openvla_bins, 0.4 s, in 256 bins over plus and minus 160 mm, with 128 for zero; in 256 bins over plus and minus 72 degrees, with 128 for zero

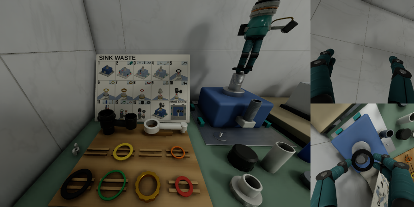R 325 -135 386, 1 88 48, -53 41 -74, 48, tips 0 -33 146, 12 33 146, -12 32 146. L -145 -602 -194, -77 -22 60, 20 81 55, 126, tips 0 75 145, 12 -74 147, -12 -74 147. Base. Head -27 29. Camera 280, 0 -88 -48

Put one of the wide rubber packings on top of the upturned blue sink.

128 133 135 128 128 128 68 128 128 128 128 128 128 128 128 128 128 128 128 128 128 128 255 128 128 128 128 128 128 128 128 128 128 128 128 128 128
